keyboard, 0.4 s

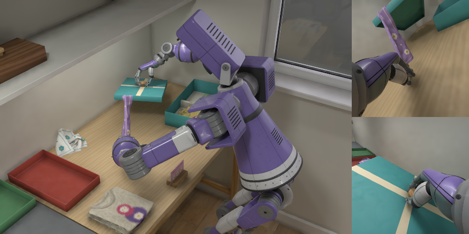R -169 1094 1952, -14 90 -41, -99 -12 8, 15, tips 16 36 122, 21 64 125, 3 69 124, -12 62 121. L -230 1257 1580, -5 97 22, 21 23 -95, 0, tips 14 -54 120, 24 -60 128, 4 -40 121, -13 -47 122. Base. Camera 1281, 0 55 83, 100 0 0

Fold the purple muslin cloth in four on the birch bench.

R> r1 x15 L> w1
